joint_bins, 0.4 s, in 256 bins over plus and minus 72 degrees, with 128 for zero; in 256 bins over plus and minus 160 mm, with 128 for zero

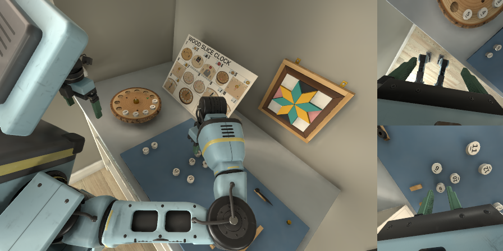R joints 142 73 -93 105 -83 99 -26, 489 -419 54, -1 1 -100, -86 52 1, 32. L joints 148 10 -75 107 -66 100 -78, 370 -18 161, 0 0 -100, 0 -100 0, 110. Torso joints 225. Base. Camera 62 -487 624, 66 20 -73, 41 -91 12

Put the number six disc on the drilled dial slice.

128 128 128 128 128 128 128 75 128 128 128 128 128 128 128 255 128 128 128 128
